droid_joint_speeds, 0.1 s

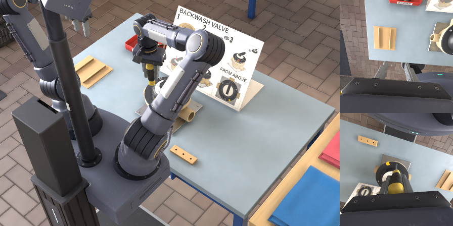R joints -6 41 53 106 -44 74 -122, 338 28 255, 0 0 -100, -36 93 0, 29. L joints 3 -4 -15 108 -21 70 -12, 325 376 307, 0 0 -100, 0 -100 0, 46. Torso joints 566. Base. Camera -645 -980 1540, 50 47 -73, 65 -76 -5

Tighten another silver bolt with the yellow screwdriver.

[-0.21, -0.19, -0.38, 0.02, 0.24, -0.19, 1.77, 1.00, 0.00, 0.00, 0.00, 0.00, 0.00, 0.00, 0.00, 0.58, -0.001, 0.000, 0.000, 0.00]
